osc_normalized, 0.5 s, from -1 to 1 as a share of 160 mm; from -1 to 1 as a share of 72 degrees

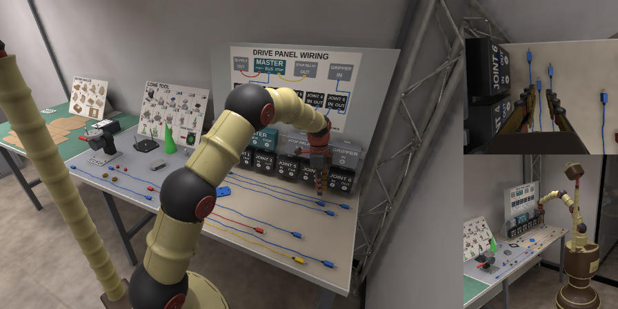R 722 -78 90, 5 -19 -98, -97 -25 0, 24. Base. Camera -60 -323 736, 62 58 -54, 67 -74 -3

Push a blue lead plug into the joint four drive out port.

[0.023, 0.005, -0.142, 0.000, 0.000, 0.000, 0.63, 0.000, 0.000, 0.000]
